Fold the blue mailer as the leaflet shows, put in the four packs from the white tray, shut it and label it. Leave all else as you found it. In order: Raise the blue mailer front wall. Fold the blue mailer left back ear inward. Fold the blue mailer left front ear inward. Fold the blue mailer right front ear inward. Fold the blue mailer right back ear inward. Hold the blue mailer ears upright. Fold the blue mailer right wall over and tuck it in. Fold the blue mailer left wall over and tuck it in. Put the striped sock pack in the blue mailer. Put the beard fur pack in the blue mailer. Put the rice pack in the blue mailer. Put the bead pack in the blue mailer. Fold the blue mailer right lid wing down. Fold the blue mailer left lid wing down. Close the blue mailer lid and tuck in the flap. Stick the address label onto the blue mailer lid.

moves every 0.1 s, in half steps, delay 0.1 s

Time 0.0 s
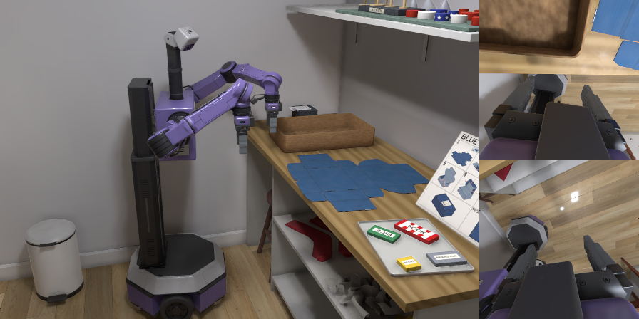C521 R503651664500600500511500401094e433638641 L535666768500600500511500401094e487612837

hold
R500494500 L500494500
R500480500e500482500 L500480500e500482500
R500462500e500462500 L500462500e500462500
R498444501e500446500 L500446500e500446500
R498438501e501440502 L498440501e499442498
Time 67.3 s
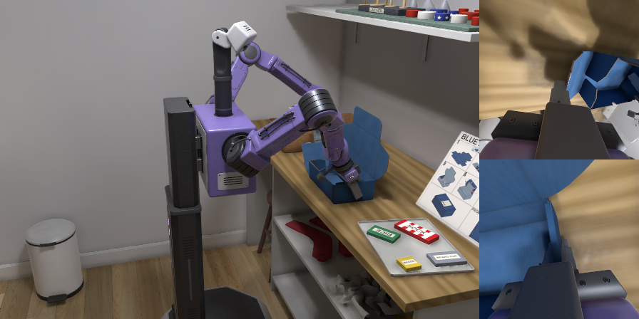C521 R609688638545588512525501403013e558587570 L585671724508595469525468408000e509576742

L512462452523500508500e506486453
Re503506494 L507482475e501510530
Le497528584
Le496538599
Le497546596
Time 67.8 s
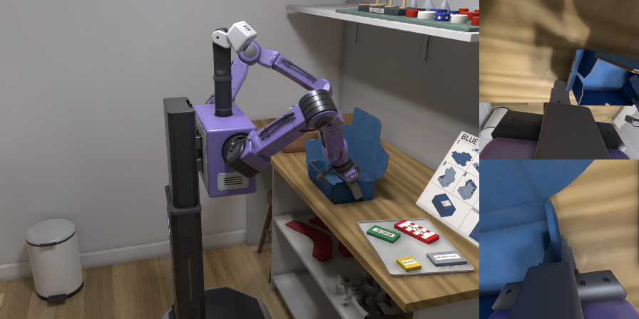C521 R609688637545588512525500403013e558587571 L587664716504598482526481405000e510573736

Le499554592
Le503562586
L502500499502500499540e506568579
L507492480510500501540e519540530
L514484448521500504540e539500464
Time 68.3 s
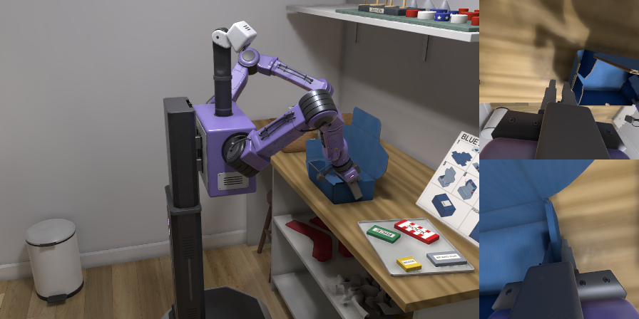C521 R609688637545588512526500403013e558587571 L587664716504598482526482405030e510586756

L520480417527500508516e556472411
L524490404527500508500
L523516407519500505500
L521544419511500503500
L517556440
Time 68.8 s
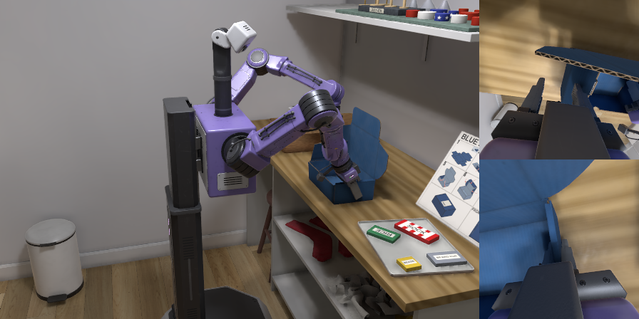C521 R608688637545588512526500403013e558587571 L592662699500600499526499403056e521584741

L509558463
L507558480503500489500e515510487
L505560488507500475500e500496491
L504562491509500463500
L502560492511500459500
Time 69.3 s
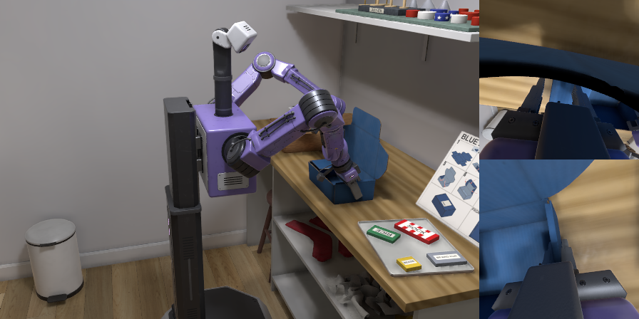C521 R609688637546588512526500403013e558587571 L594675692509600503527500404056e527586734

L504560491510500457500
L505556493512502456500
L503548494511502462500
L503536496508502470490e485478405
L500522504505500481500e488486433
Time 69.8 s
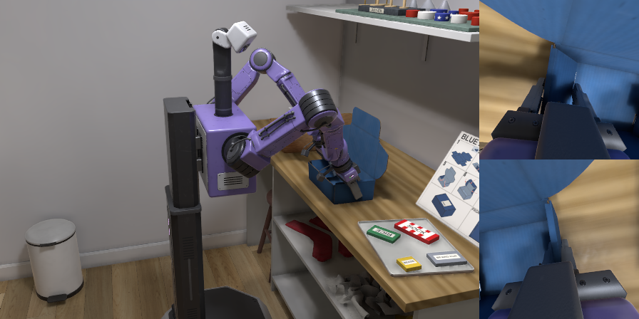C521 R609688638546588512526500403013e558587571 L595687690539591511526500404056e524579720

L499510514503500489476e489492469
L496504521e492494493
L496504521500500500490e493496504
L496502521500500500490e495496507
L498498513500498500493e497496506
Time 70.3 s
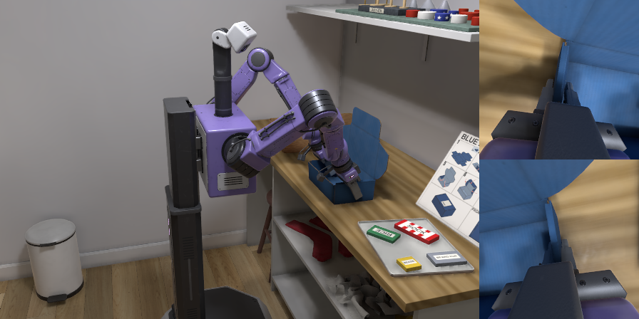C521 R609688637546588512526500403013e558588570 L594689693545588512526500403023e521577713

Le497498504
hold
hold
hold
R500500500500500500500 L498500501500500500482
R501500502 L498500505
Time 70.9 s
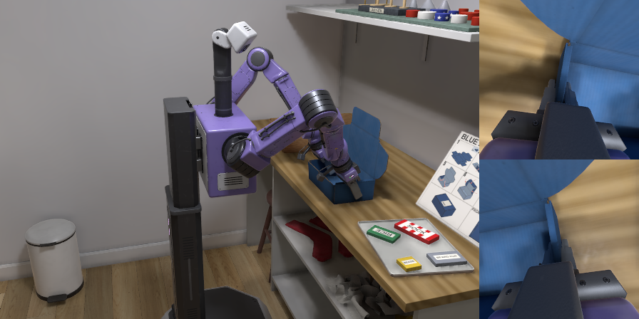C521 R609688638545588512526500403013e558588570 L594688694545588512527500404018e521576714

R505498518 L503498514500502500500
R512496534 L511496531
R522496554 L521496553
R528496569500502500500 L528496567499502498500
R531500579e529512571 L533498578e505514566
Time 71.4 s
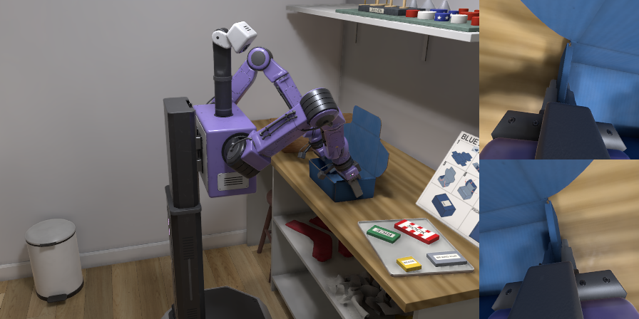C521 R610688642545588512526500403013e560587575 L595688699545588512526500404013e521576717

R531500579e528516569 L534500577e506518568
R524502567500502500500e524518558 L527502565500502500500e506518559
R518502552 L523500549
R510502529 L513500527
hold
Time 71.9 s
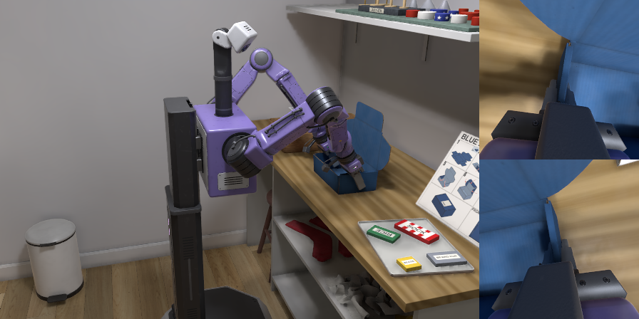C521 R616688658545588511525500403013e565590589 L602689715545589512525500403013e522580730

hold
hold
R500520500500500500508 L498520497499502498508
R500538500 L498538497
R500542500500500500508 L498540497500502500508
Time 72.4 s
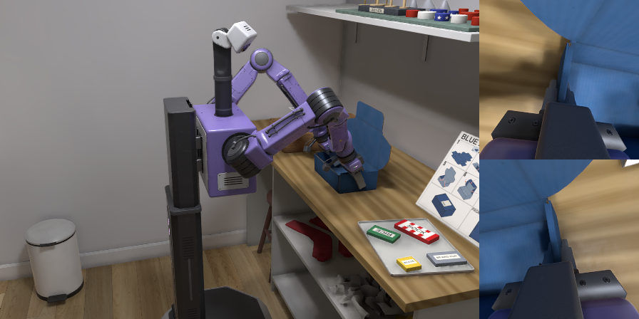C521 R617688660546588512525500403013e566591591 L603689717546588512525500403013e522581731

R500540500498500501508 L498538497500500500508
R500536500
R506504503500500500500 L506506503500500500500
L508504502
R508502502
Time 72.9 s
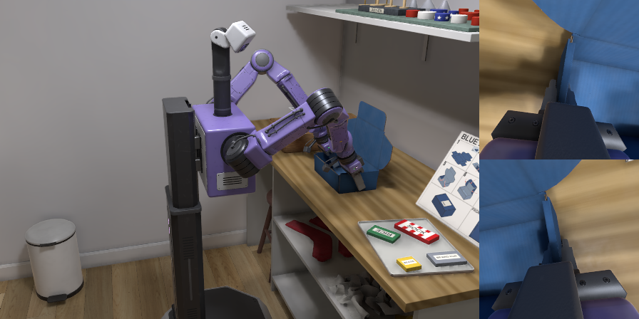C521 R616690660543590511525500403014e566592592 L602690717542590511525500403014e524583733

hold
hold
R508518502502500495500 L508516502502500492500
R511528503502498492500 L509526504503500489500
R511530503 L508528502503500489500
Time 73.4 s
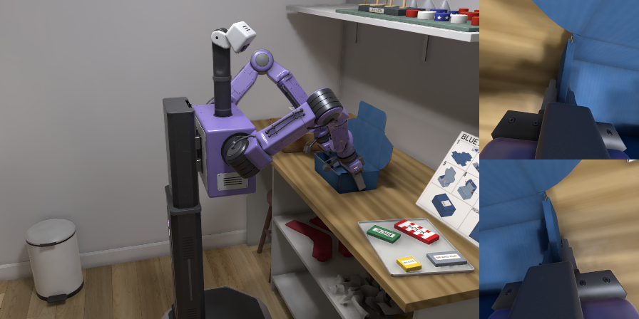C521 R617690660543590511525500403014e566592592 L602690717542590511525500403014e523582733

hold
R508530502501498493500
R508506502498500501500 L508506502498500501500
hold
L509506504
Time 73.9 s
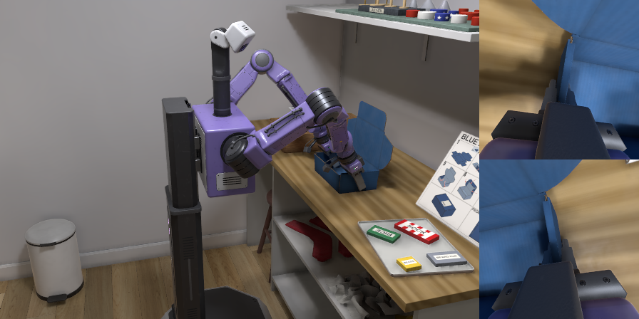C521 R617690660544589511525500403014e566592593 L602690717543590511526500403014e524582733

hold
hold
L503524501505500493500
L501538502508500489500
L501542502
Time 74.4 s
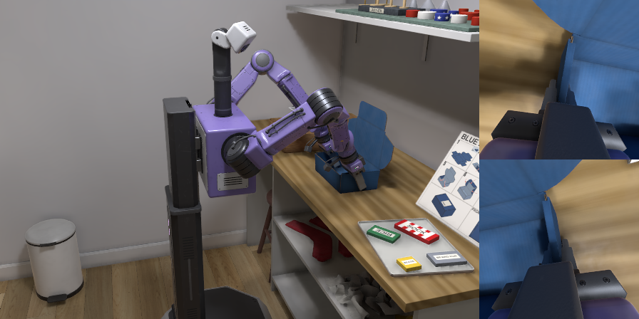C521 R618690660543590511525500403014e566592593 L603690717542590511526500403014e524582733

hold
R504504503500500500500 L504504503500500500500
L503504505501500502508e499498498
hold
hold
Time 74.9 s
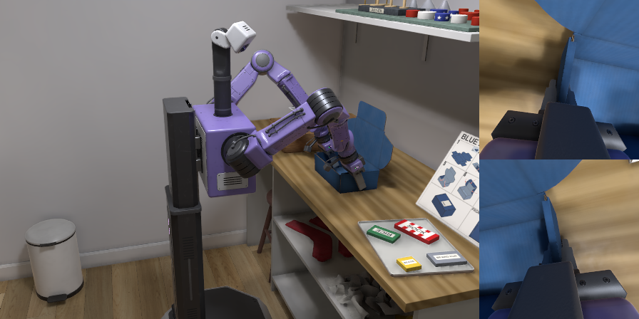C521 R618690661542590511525500403014e566592592 L602691718541591511526499404014e524583734

hold
R502522499497498495500
R501536497497498490500
R498540497497498490500
R498538497498498492508
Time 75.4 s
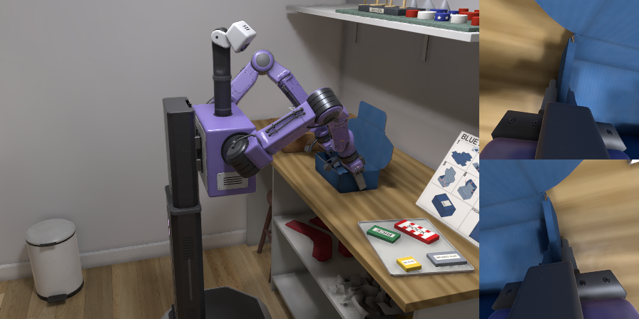C521 R618690661543590511525499403014e566592593 L602690718541591511527499404014e524583734

R505504502500500500500 L505504502500500500500
R505502502
hold
L503504501
hold
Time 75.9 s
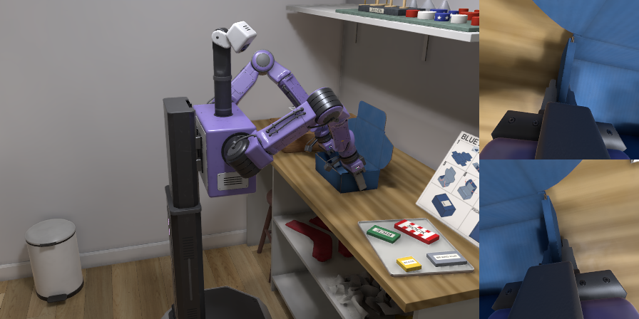C521 R618690661541590511526500403014e566592594 L603690718540591511527499404014e524583735

hold
R505510502502500492528 L503512501503500494528
R505516502502498487500 L503518501505500488500
R506520499496498489500 L500520504511502491500
R504522495488500491500 L499522507515502498500
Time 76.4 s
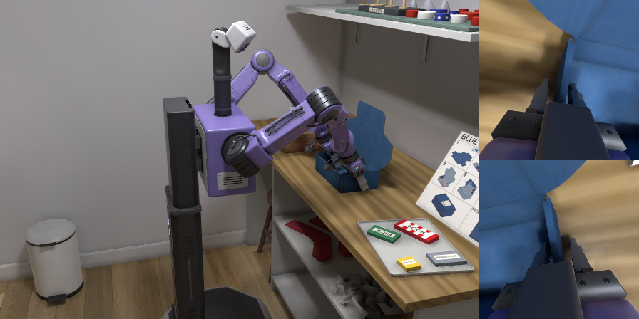C521 R618690661544589512526500403042e566591594 L603690718543589512527500404042e524582732

R507524492479500491500e498502540 L502522512522500502500
R509524488474500487500e497502548 L503522514526500501500
R510524490474500487500 L504522516528500500500
R509524492477502488500 L507522512525500500500
R509526495 L507526508
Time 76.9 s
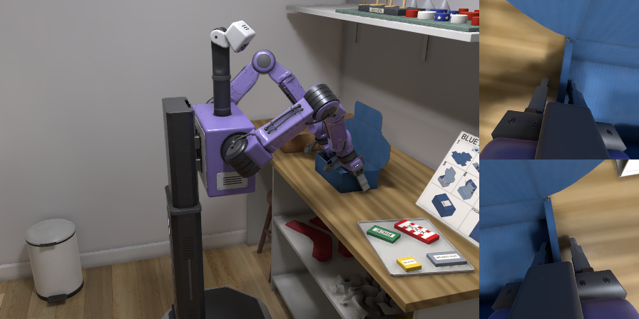C521 R619690659548588501527486405042e565590600 L602690720540589523525514404042e526581725

R507530501 L507528505
hold
hold
hold
R505506504500502500500 L507506501500496500500
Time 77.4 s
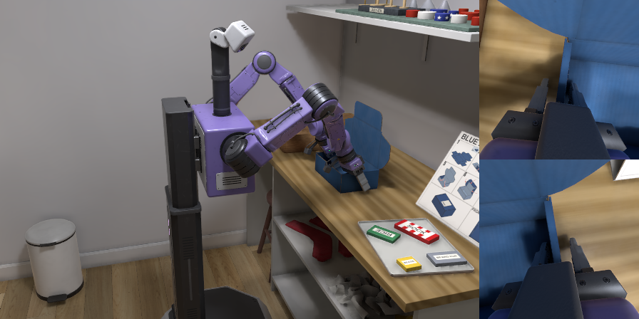C521 R619690659549587496527481406042e565591602 L602690720539588527524519405042e527582723

R502478508504502507500 L505480497493496504500
R500438512506504515500e493484458 L502440492485496511500e468488562
R496398509512504521500e490482441 L498400488478496515500e453486584
R483376498516506528500e487480429 L485374486473498517500e445488593
R481380483517508530535e485482428 L476376490471504518500e446494583
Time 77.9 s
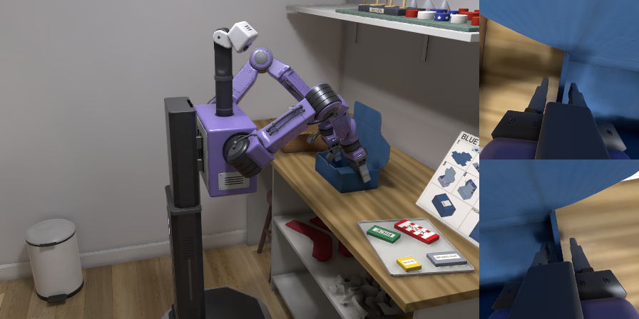C521 R619679661538592500527489404042e564589596 L602679719532593519526510404042e522580733

R493416451512518525500e482486432 L479394503478516517500e451502576
R508456420507530517500e481490435 L482418513485530513500e460512568
R517490396503540510500e481492437 L486440520490540510500
R519504388503546505500e481494442 L487452521495544507500
R523512386502546503500e482498448 L488460523497544506500
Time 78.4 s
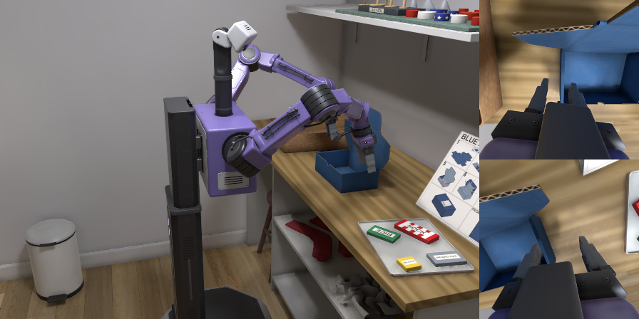C521 R619665646525597502509500400077e560586580 L598658720523597500507499400042e511581749

R528514388499546503500e483502454 L488464523497544504500
R534518389499544503500 L489464522496544505500
R536520393499544503500 L489464522496544505500
R539524395499544503500 L489464522496544505500
R542524396499546503500e502516476 L489466522497542504500
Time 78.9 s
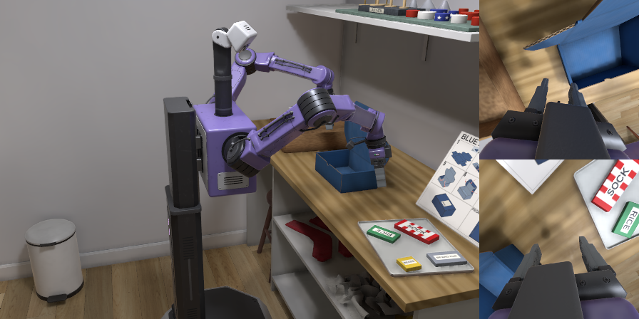C521 R626668621522597495474501404077e557586570 L595650726518598491473496404042e507586758

R542526396499546503500 L490470519497536504500
R542526396501546502500 L492476514499528503500
R542526396501544502500 L495486507499516503500
R542524396501544502500e512524484 L497494504500508500500
R542524396499544503500e515528487
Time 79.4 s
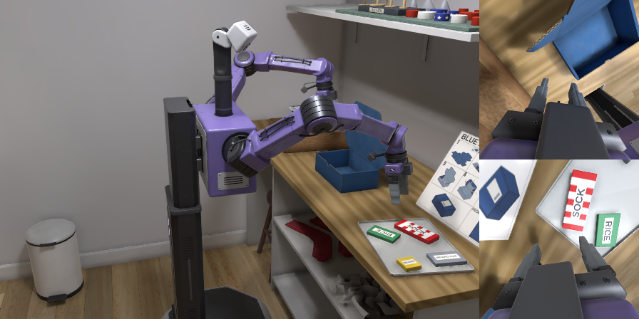C521 R636674598517598489442501419077e558590565 L593644729513598486452494413042e506588762

R541524399499544503500e517530490
R535522411499538503500
R528516431500530500500
R517508461500516500500
R507502484
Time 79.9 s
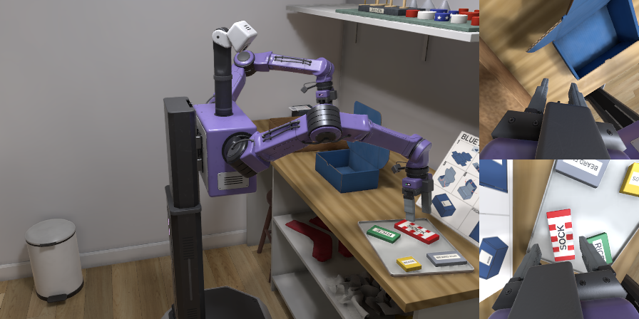C521 R644678578511598485421500439077e562596563 L593644729513598485451494413042e506589762

hold
hold
R500514496500502500500
R499528489500504500500
R499548489
R500558491500504500500
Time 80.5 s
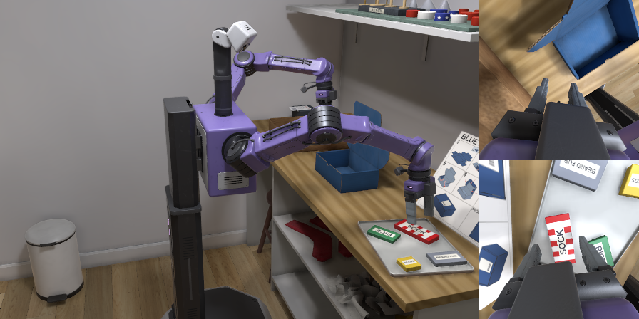C521 R644681577510598485419499441077e563598563 L593644729513598485451494413042e506589762

R501558497e513524499
R500548500e511522499
R498528501
hold
R499502498
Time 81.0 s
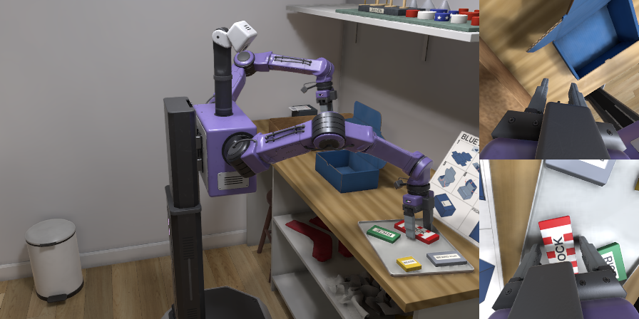C521 R644692576510598485418499443077e565602563 L593644729513598485451494413042e506589762

R500500500499500498497
hold
R500500500500500500497
R500500500
R500500500500500500497
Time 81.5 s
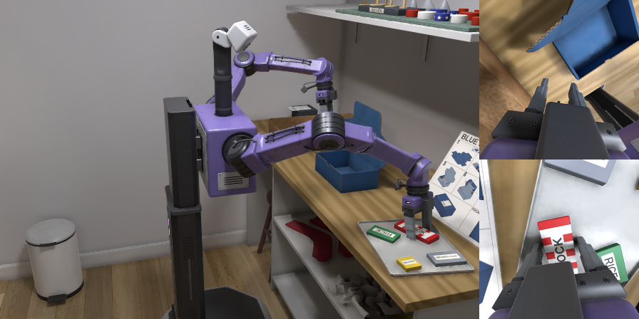C521 R644692576511598484418500443071e565602563 L593644729513598485451494413042e506589762

hold
R500500500500500500497
hold
R500500500500500500497
hold
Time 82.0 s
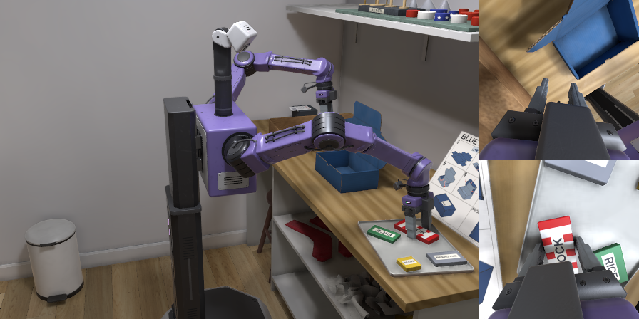C521 R644692576510598484418500443065e565602563 L593644729513598485451494413042e506589762

R500500500500500500497
hold
R500500500500500500497
hold
R500500500500500500497
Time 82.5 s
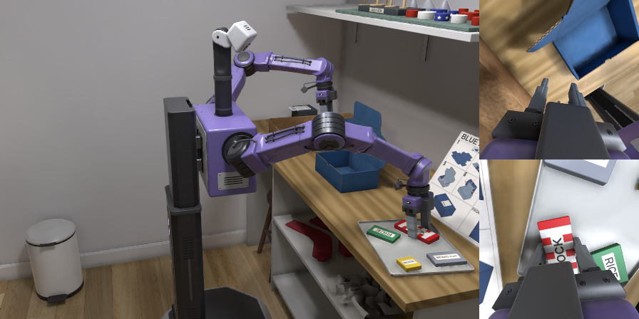C521 R644692576510598484418500443056e565602564 L593644729513598485451494413042e506589762

hold
R500500500500500500497
hold
R498496501
R498476501
R497450504500498500497
R490426524500492500500
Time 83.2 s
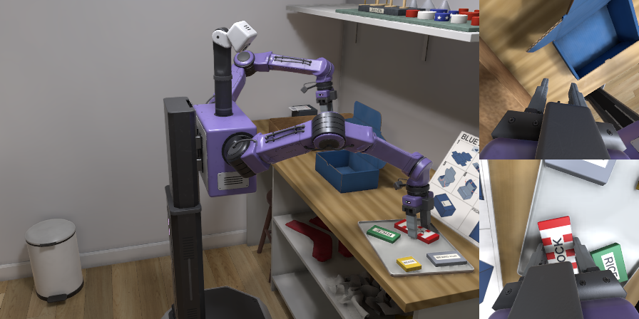C521 R644691576510598484418500443054e565602563 L593644729513598485451494413042e506589762

R481416552500484500500e475460500
R468428585500476500500
R460448603500470500500
R455466615500466500500e486464524
R454470618500464500500e490470526
